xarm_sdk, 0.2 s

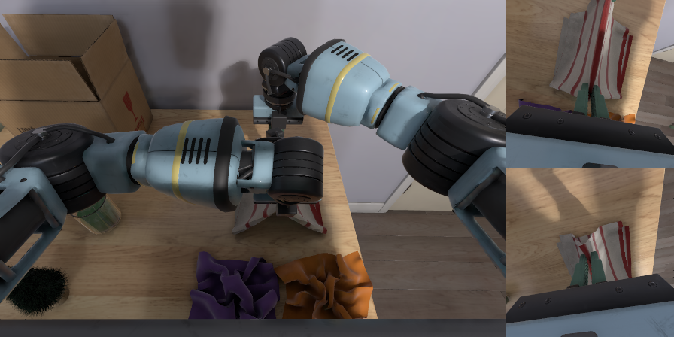R 618 -57 897, 0 0 -100, -1 -100 0, 8. L 445 -58 901, 38 -1 -93, -1 -100 1, 8. Base. Head 0 51. Camera 171 0 1345, 62 0 -78, 0 -100 0
right.set_servo_cartesian([617.8, -57.3, 897.4, 179.7, -0.2, -0.7])
right.set_gripper_position(61)
left.set_servo_cartesian([445.1, -57.8, 900.9, 179.5, -22.3, -0.4])
left.set_gripper_position(59)
base.move(0.0, 0.0, 0.0)
head.move(0.0, 51.5)

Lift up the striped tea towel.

right.set_servo_cartesian([616.4, -57.1, 928.1, 179.7, -0.1, -0.7])
right.set_gripper_position(59)
left.set_servo_cartesian([442.8, -57.9, 931.4, 179.6, -22.1, -0.5])
left.set_gripper_position(57)
base.move(0.1, 0.0, 0.0)
